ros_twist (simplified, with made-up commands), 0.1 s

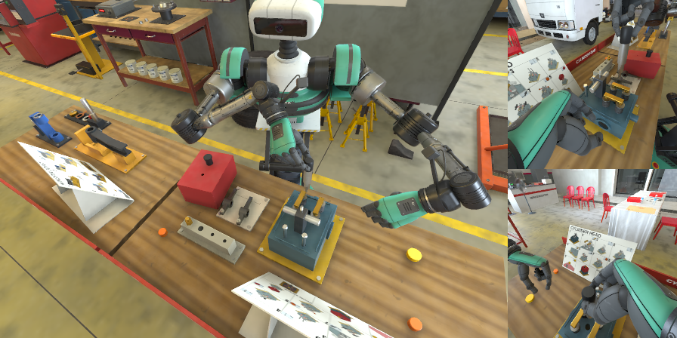R 464 88 1158, 4 60 -80, 100 -8 -1, 11, tips 16 28 124, 15 63 125, 7 45 63, -10 43 56, -22 42 51. L 505 274 1041, -47 -27 -84, -51 86 1, 12, tips 15 -28 124, 15 -66 126, 6 -43 74, -10 -40 66, -22 -39 60. Base. Camera 938 73 1647, -66 -19 -73, -17 98 -10

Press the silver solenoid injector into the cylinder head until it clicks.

right_twist: {linear: {x: -0.010, y: 0.033, z: -0.213}, angular: {x: 0.00, y: 0.00, z: 0.00}}
right_gripper: {position: 0.000}
right_thumb: {thumb_x: 0.000, thumb_y: 0.000, thumb_z: 0.000}
right_index: {index_x: 0.000, index_y: 0.000, index_z: 0.000}
right_middle: {middle_x: 0.000, middle_y: 0.000, middle_z: 0.000}
right_ring: {ring_x: 0.000, ring_y: 0.000, ring_z: 0.000}
right_little: {little_x: 0.000, little_y: 0.000, little_z: 0.000}
left_twist: {linear: {x: 0.000, y: 0.000, z: 0.000}, angular: {x: 0.00, y: 0.00, z: 0.00}}
left_gripper: {position: 0.012}
left_thumb: {thumb_x: 0.000, thumb_y: 0.000, thumb_z: 0.000}
left_index: {index_x: 0.000, index_y: 0.000, index_z: 0.000}
left_middle: {middle_x: 0.000, middle_y: 0.000, middle_z: 0.000}
left_ring: {ring_x: 0.000, ring_y: 0.000, ring_z: 0.000}
left_little: {little_x: 0.000, little_y: 0.000, little_z: 0.000}
cmd_vel: {linear: {x: 0.000, y: 0.000}, angular: {z: 0.00}}
